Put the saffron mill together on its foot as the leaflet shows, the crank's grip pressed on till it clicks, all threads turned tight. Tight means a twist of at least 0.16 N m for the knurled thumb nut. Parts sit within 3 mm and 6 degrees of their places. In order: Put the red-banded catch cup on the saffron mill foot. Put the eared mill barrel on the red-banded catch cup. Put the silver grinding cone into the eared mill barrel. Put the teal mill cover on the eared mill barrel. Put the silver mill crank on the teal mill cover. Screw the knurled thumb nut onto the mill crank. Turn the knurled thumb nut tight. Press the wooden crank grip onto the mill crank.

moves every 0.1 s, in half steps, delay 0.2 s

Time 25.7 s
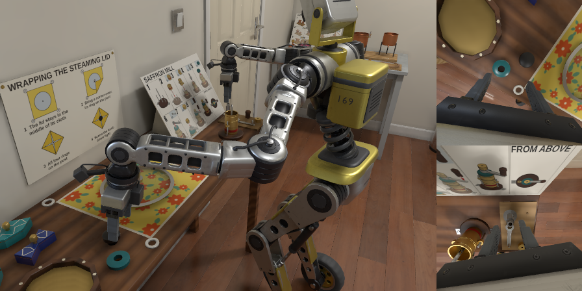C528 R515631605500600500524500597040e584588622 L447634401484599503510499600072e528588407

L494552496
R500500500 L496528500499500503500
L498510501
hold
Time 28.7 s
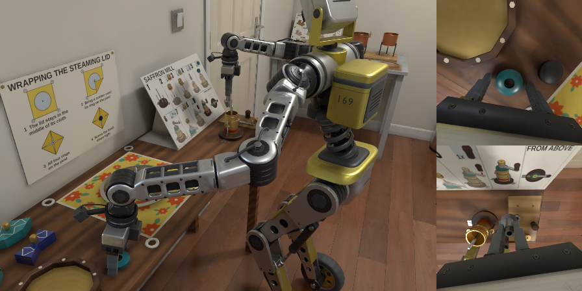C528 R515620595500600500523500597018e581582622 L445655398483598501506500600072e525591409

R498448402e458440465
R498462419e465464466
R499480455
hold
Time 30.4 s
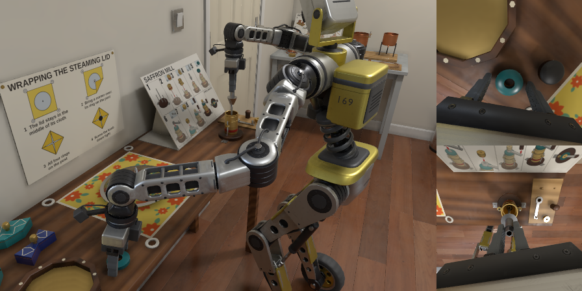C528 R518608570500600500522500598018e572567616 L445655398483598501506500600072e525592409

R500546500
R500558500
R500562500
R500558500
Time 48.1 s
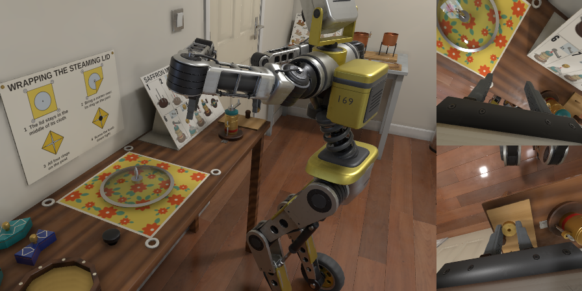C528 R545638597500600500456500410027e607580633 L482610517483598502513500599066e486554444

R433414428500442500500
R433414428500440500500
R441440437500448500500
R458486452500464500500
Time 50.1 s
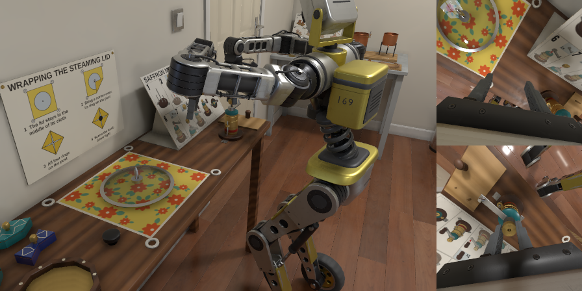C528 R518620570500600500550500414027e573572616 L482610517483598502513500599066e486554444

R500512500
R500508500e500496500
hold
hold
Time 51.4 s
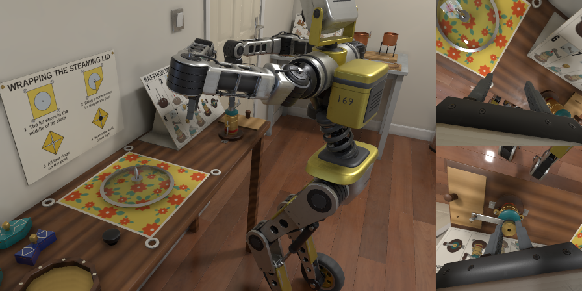C528 R518623570500600500491500400027e573573616 L482610517483598502513500599066e486554444

R500502500500608500500e500502500
R500502500500608500500
R500502500498610501500
R500502500498610501500e500500500
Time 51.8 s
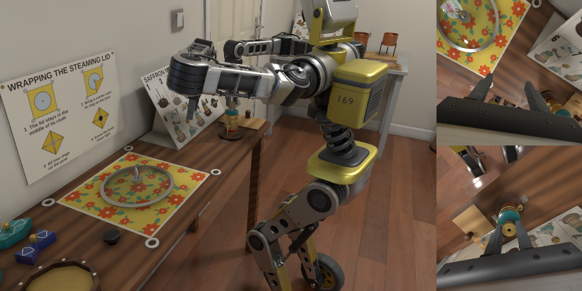C528 R518623570500600500421500439027e573574616 L482610517483598502513500599066e486554444

R500502500500608500500
R500500500500608500500
R500500500498610501500
R499500498498610501500
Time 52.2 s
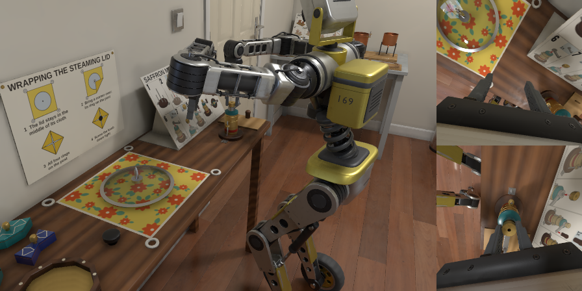C528 R518623570500600501401500517027e573574616 L482610517482598502513500599066e486554444

R499500498500610500500e500500500
R498500501500608500500
R498500501498608501500
R498500501498610501500e500502500
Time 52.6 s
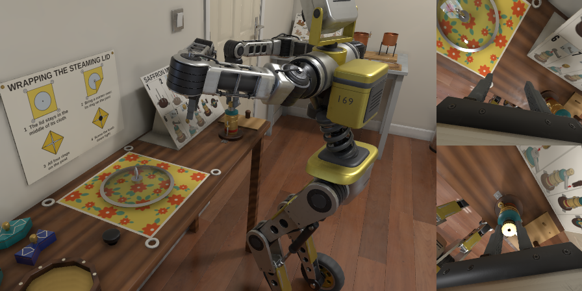C528 R518623570500600501445499584027e573575616 L482610517483598502513500599066e486554444

R498500501498610501500
R498500501500610500500
R498500501500610500500
R498500501498610501500e500502500
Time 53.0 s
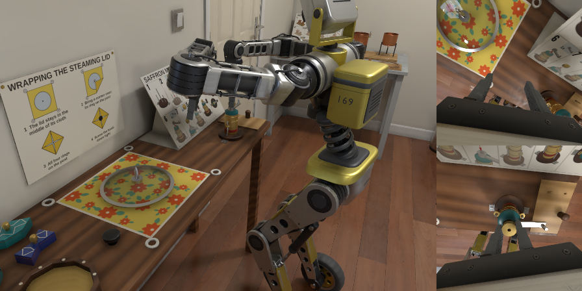C528 R518623570500600500524500597027e573576616 L482610517483598502513500599066e486554444

R498500501498608501500
R500500500500608500500
R500500500500610500500
R500500500500610500500
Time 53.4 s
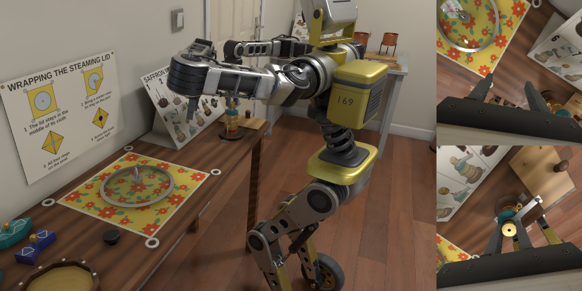C528 R518623570500600500587500549027e572576616 L482610517483598502513500599066e486554444

R500500500500604500500e500500500
R500500500500580500500
R500500500500550500510
R498500501500524500509
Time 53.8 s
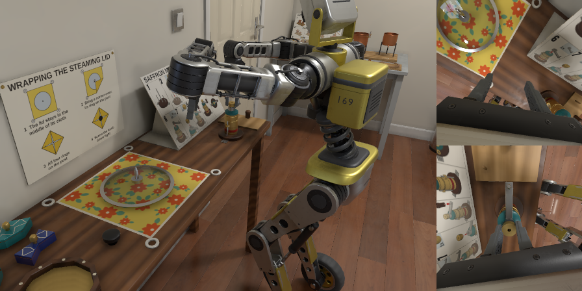C528 R518623570500600500595500470027e572578616 L482610517483598502513500599066e486554444

hold
hold
hold
hold
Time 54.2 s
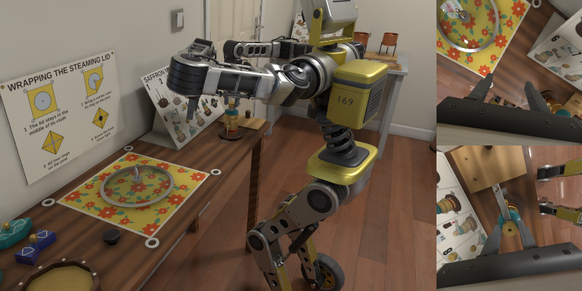C528 R518623570500600500586500449036e572578616 L482610517483598502513500599066e486554444

R502500499500484500500
R502500499498464501500
R500500500498436501500
R500500500500412500500
R500500500502400499500
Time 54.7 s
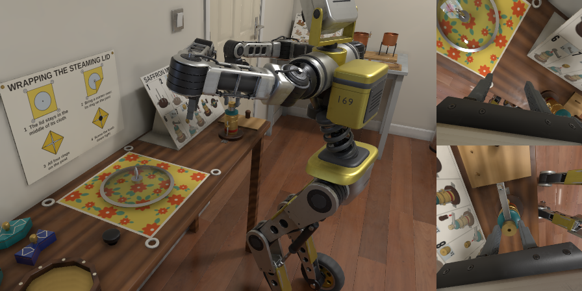C528 R518623570500600500594500466036e573578616 L482610517483598502513500599066e486554444

R500500500501396502500e501490502
R500500500500396500500
R500500500500396500500
R500500500500396500500
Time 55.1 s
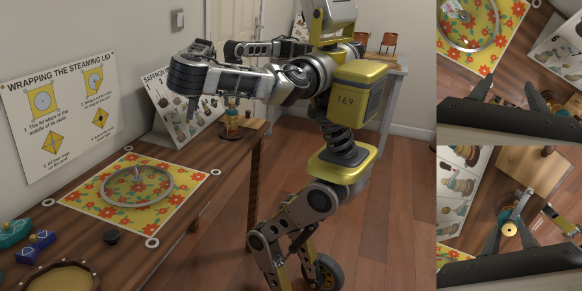C528 R518623570500600500592500539036e573577616 L482610517483598502513500599066e486554444

R500500500501396502500
R500500500501396502500
R500500500500396500500e501488502
R500500500500396500500
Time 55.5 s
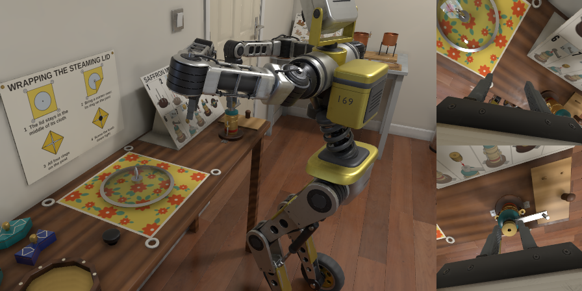C528 R518623570499600500537500593036e573576616 L482610517483598502513500599066e486554444

R500500500500398500500
R500500500502398499500
R500500500503396501500
R500500500501396502500
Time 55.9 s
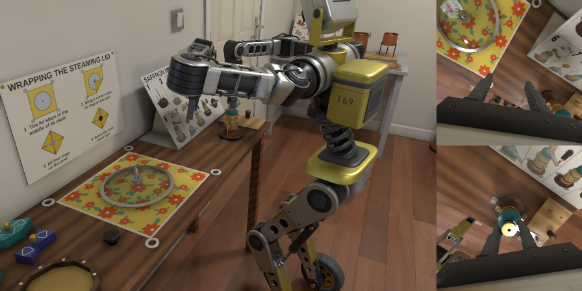C528 R518623570500600500461500592036e573575616 L482610517483598502513500599066e486554444

R500500500500396500500
R500500500500396500500e501490502
R500500500500396500500
R501498502500396500500
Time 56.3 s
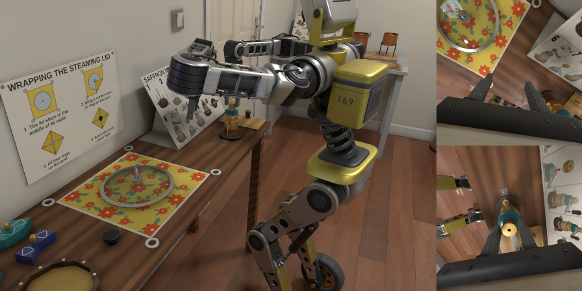C528 R518623570500600500407500538036e573575616 L482610517483598502513500599066e486554444

R500498500500396500500
R500500500500398500500
R500502500501398502500
R500502500501396502500e500494500
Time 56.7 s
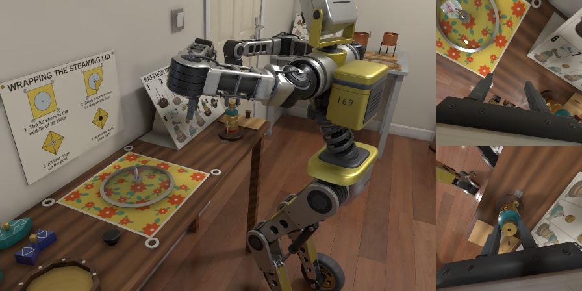C528 R518623570500600500408500461036e573574616 L482610517482598502513500599066e486555444

R500500500500396500500
R500500500500396500500
R500500500501396502500
R500500500501396502500
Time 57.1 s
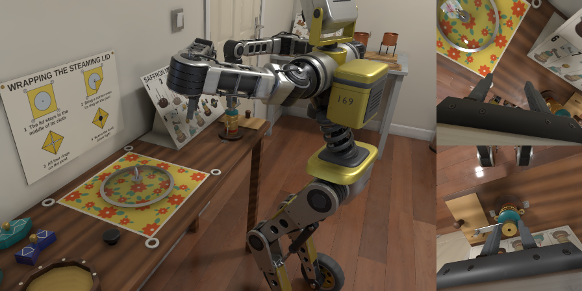C528 R518623570500600500461500408036e573573616 L482610517483598502513500599066e486554444

R500500500500402500500e500494500
R500500500500424500500
R498500501500452500500
R500500500500478500500
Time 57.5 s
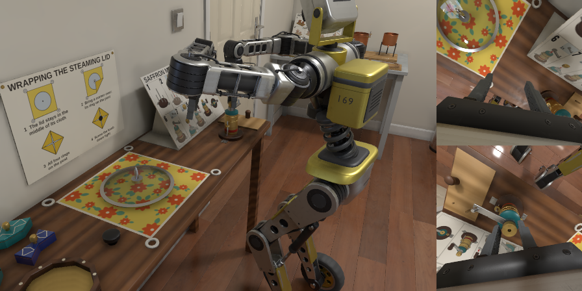C528 R518623570500600500534500406036e573573616 L482610517483598502513500599066e486554444

R500500500500494500500
hold
R500500500500500500465
hold
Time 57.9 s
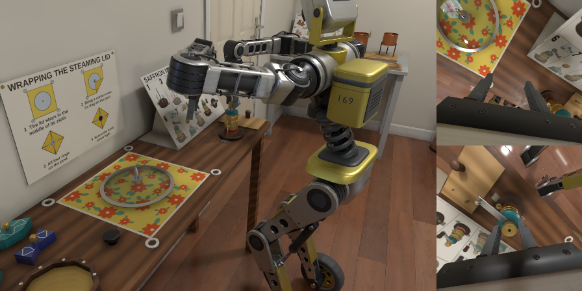C528 R518623570500600500548500412036e573573616 L482610517483598502513500599066e486554444

hold
hold
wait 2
R500500500500532500500
R500500500500566500500
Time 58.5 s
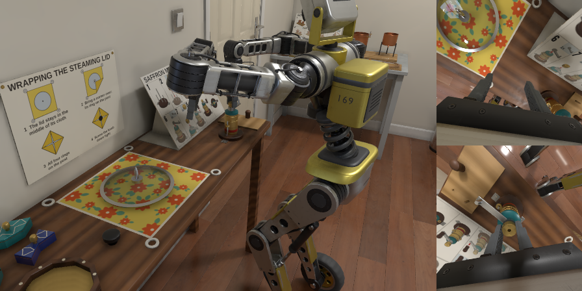C528 R518623570500600500548500412027e573573616 L482610517483598502513500599066e486554444

R500500500500588500500
R500500500500602500500e500498500
R500500500500608500500
R500500500500608500500
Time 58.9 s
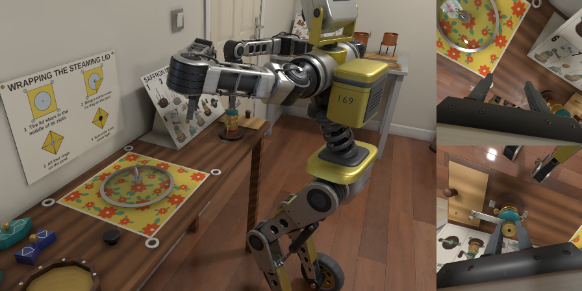C528 R518623570500600500499500400027e573574616 L482610517483598502513500599066e486554444

R500498500500608500500
R500498500500610500500e500500500
R500498500499610498500
R500498500499608498500
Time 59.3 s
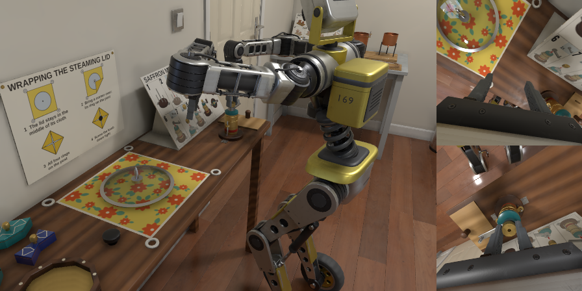C528 R518623570500600500426500433027e573574616 L482610517483598502513500599066e486553444

R500498500500608500500e501496502
R500498500500608500500
R500498500500608500500
R500498500498610501500
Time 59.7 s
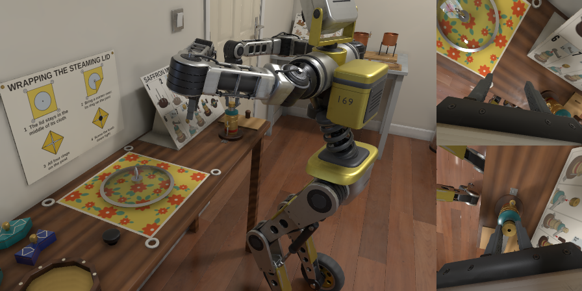C528 R518623570500600500400500508027e573574616 L482611517483598502513500599066e486554444

R500498500498610501500
R500498500500608500500
R500498500500608500500e500496500
R500498500498610501500
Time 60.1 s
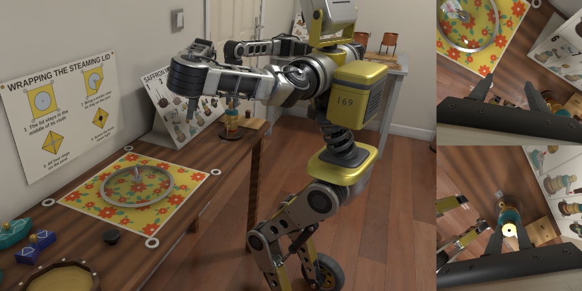C528 R518623570500600500438500578027e573575616 L482610517483598502513500599066e486555444

R500498500498610501500
R500498500500608500500
R500498500499608498500
R500498500498608501500e500500500
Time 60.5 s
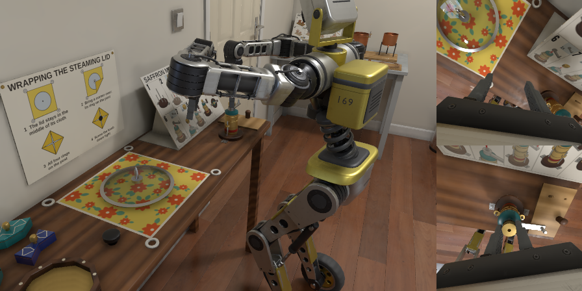C528 R518623570500600500515500599026e573575616 L482610517483598502513500599066e486554444

R500498500498608501500
R500498500498608501500
R500498500498610501500
R500498500498610501500
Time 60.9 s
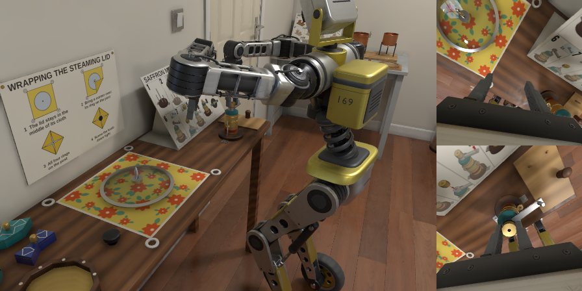C528 R518623570500600500582500557027e573576616 L482610517483598502513500599066e486554444

R500498500498608501500e500500500
R500498500498604501500
R500498500500580500500
R500498500500550500510
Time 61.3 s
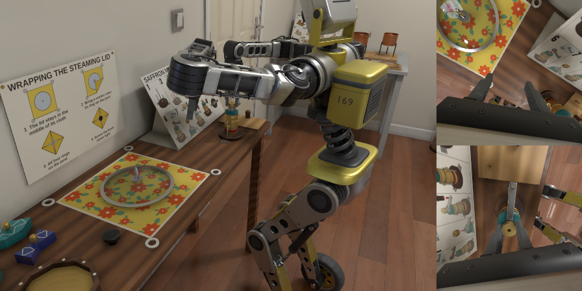C528 R518623570500600500598500479026e573578616 L482610517483598502513500599066e486554444

R500498500500524500509
hold
R500500500
hold
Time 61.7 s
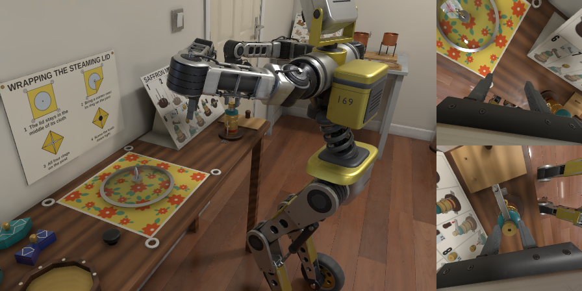C528 R518623570500600500586500448035e573578616 L482610517483598502513500599066e486554444

hold
R500502500500484500500
R500502500500464500500
R500502500500436500500
R500500500500410500500
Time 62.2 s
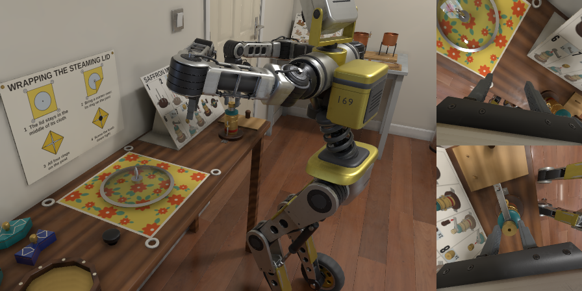C528 R518623570500600500590500456035e572578616 L482610517483598502513500599066e486554444

R500500500500400500500e501490502
R500500500500398500500
R500500500500396500500
R500500500500396500500
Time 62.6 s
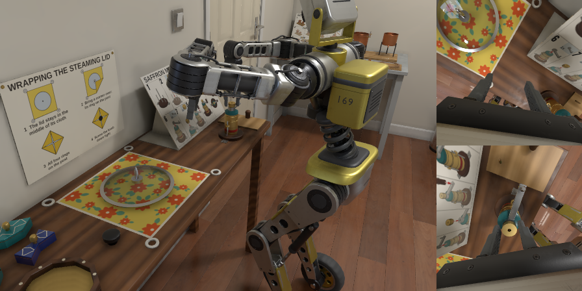C528 R518623570500600500598500520035e572577616 L482610517483598502513500599066e486554444

R500500500500396500500
R500500500500396500500e501488502
R500500500500396500500
R500500500500396500500
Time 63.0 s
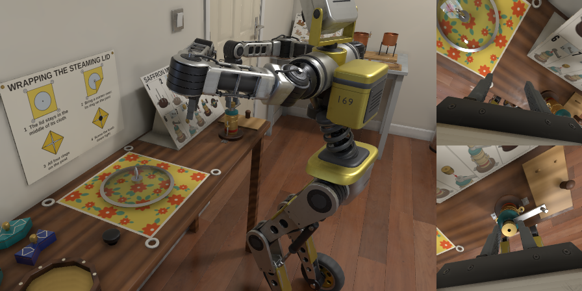C528 R518623570500600500555500584035e573577616 L482610517483598502513500599066e486554444

R500500500500396500500
R500500500501398502500
R500500500501398502500
R500500500500396500500
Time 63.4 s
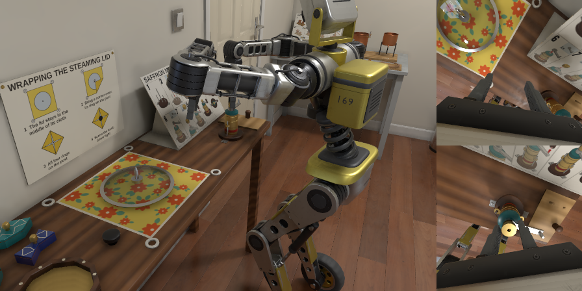C528 R518623570500600500480500598035e573575616 L482610517483598502513500599066e486554444

R500500500500396500500e500494500
R500500500500396500500
R500500500500396500500
R500500500500396500500
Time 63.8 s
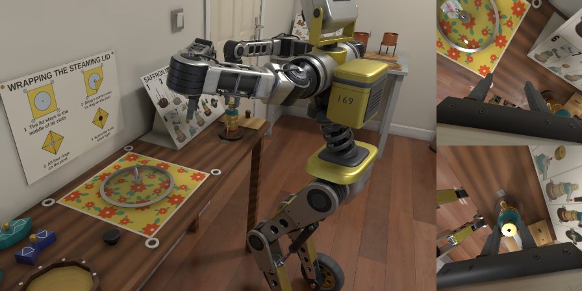C528 R518623570500600500417500555035e573575616 L482610517483598502513500599066e486554444

R500498500501396502500
R500498500501396502500e501492502
R500500500500396500500
R500500500502398499500
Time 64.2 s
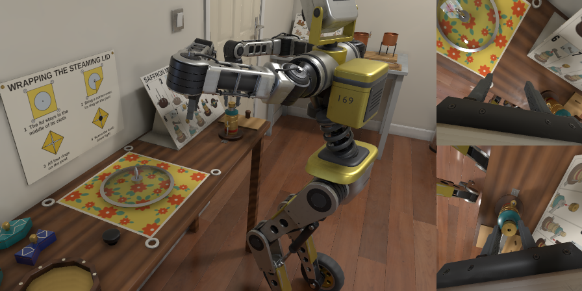C528 R518623570500600500402500480035e573575616 L482610517483598502513500599066e486554444

R500500500501398502500
R500500500501396502500
R500502500500396500500e500496500
R500502500500396500500
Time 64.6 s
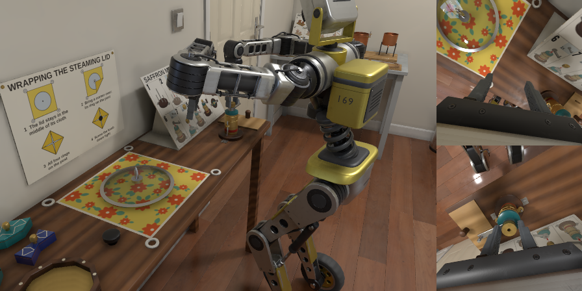C528 R518623570500600500444500417035e573574616 L482610517483598502513500599066e486554444

R500500500500396500500
R500500500500400500500
R500500500500424500500
R500500500501454502500
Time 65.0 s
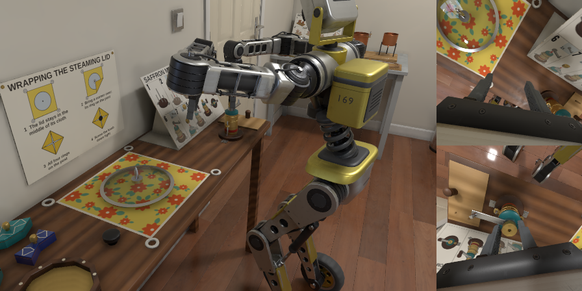C528 R518623570500600500519500402035e573573616 L482610517483598502513500599066e486554444

R500500500501478502500
hold
hold
R500500500499500498465
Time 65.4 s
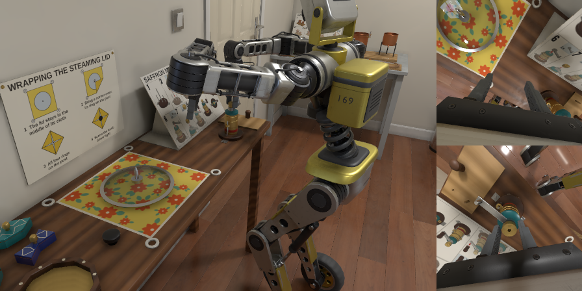C528 R518623570499600500548500412035e573573616 L482610517483598502513500599066e486554444

hold
hold
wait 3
R500500500500532500500e501492502
R500500500500566500500
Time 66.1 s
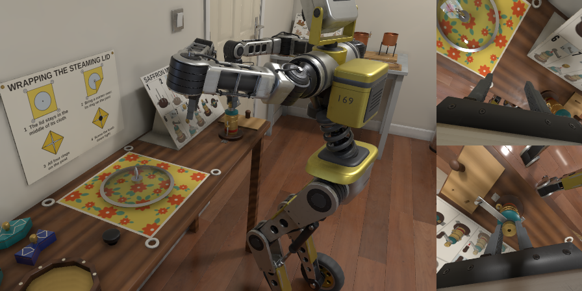C528 R518623570500600500548500412027e573573616 L482610517483598502513500599066e486554444

R500500500500590500500
R500500500500602500500
R500500500500608500500
R500500500500608500500
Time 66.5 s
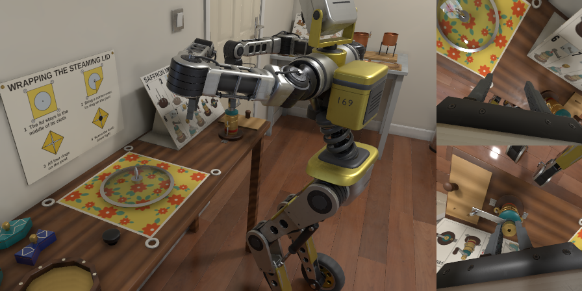C528 R518623570500600500508500400027e573573616 L482610517483598502513500599066e486555444

R500500500500608500500e500496500
R500498500500608500500
R500498500500608500500
R500498500498610501500
